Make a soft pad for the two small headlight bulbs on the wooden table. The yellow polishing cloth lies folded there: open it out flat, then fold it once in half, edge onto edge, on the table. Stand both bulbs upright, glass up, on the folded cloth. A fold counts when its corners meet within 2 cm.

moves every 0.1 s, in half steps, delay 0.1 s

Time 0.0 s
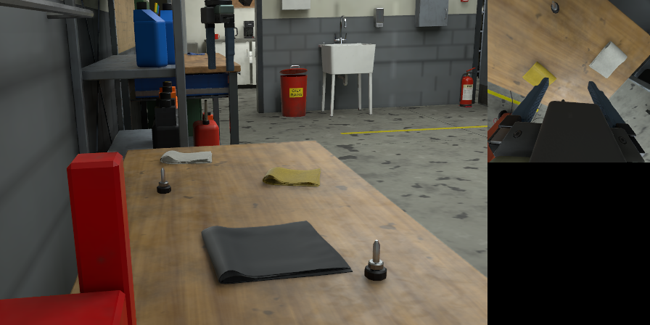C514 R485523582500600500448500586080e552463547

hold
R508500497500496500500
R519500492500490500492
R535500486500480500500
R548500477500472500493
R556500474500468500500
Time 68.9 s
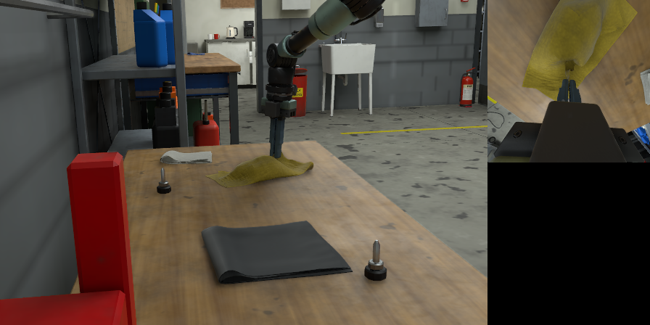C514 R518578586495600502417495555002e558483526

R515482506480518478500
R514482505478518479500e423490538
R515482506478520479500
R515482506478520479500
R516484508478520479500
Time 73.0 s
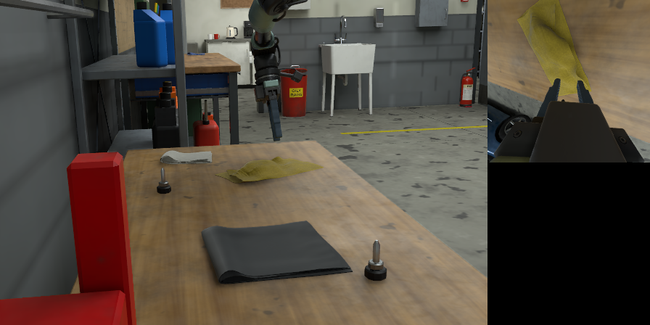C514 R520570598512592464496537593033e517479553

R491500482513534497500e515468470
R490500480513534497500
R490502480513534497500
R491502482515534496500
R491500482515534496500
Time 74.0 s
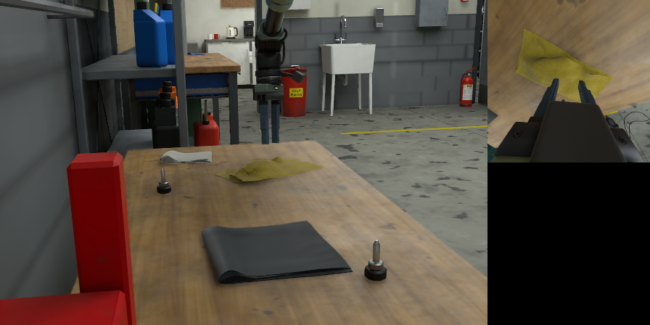C514 R514571588500599486557512581039e530463537

R491500482513534497500e523476484
R491500482512532499500e531486478
R495500487510526497500e531496478
R495500491507518499500e523500484
Re511500491
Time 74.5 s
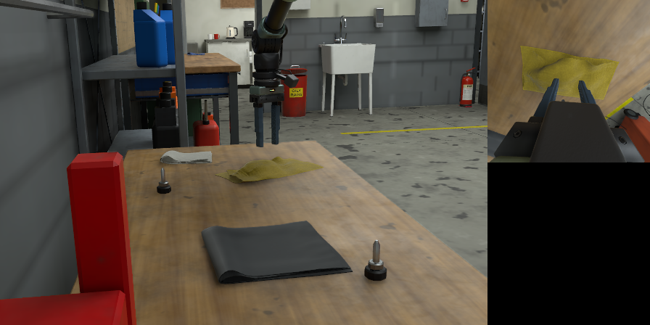C514 R513571583500600499579501561039e537458532

R500502500502502499500
hold
hold
hold
R500498500
R500500497498504501497
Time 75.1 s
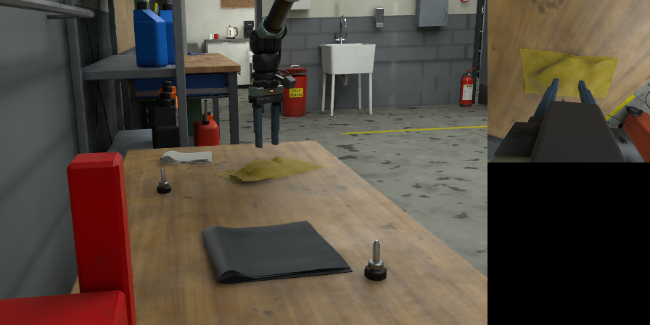C514 R512571583500600501582499558039e539459531

R499504493498512501500
R497506487498520501491
R496508482500530503500e515506490
R495510481501536504493e531522481
R496510478500536503500e534522481
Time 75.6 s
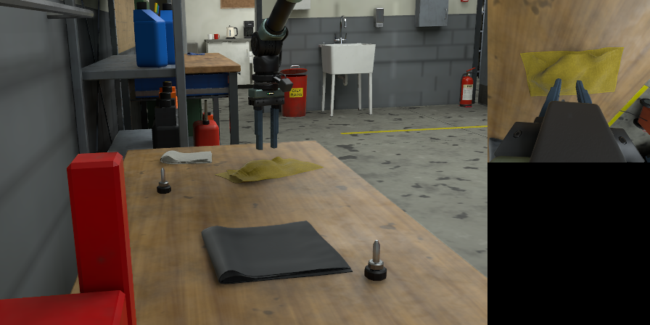C514 R512572580499600500591501542023e540459530

R494510477498536504493e517506489
R496512478498536504500
R495512481500538503494e521514491
R496510482500538503500e536528484
R496512482498534504500e527522489
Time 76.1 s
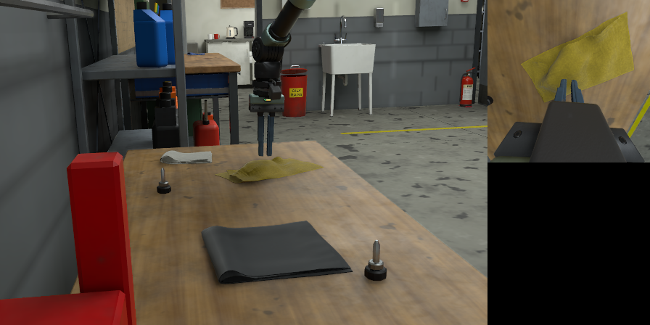C514 R510575574496600501600504507009e546462527

R496516485498530504500e518518494
R499528488500520503500e519530495
R499542493e511544501
R499544496500502500503e504542505
R500534497500500500503e501528504
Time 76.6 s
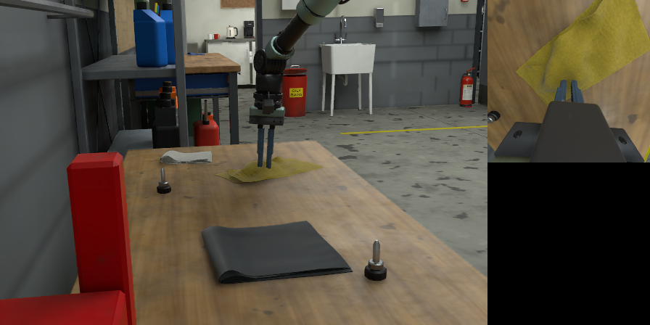C514 R510583571493600501599507488009e552470525

R497518500500500500495e498516504
R491506502e500514503
R486504501499500498513e495512504
R484504502499498496500
R486504501499500496522
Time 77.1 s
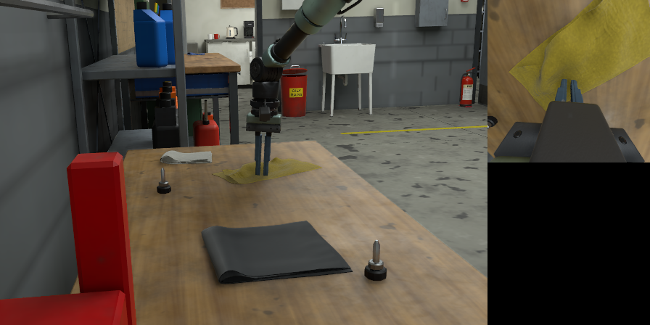C514 R508586571494600501599506488014e551475526

R487504503500500497500
R488504501500500497513
R484504502
R487504503499500498513
R484504502500498500500
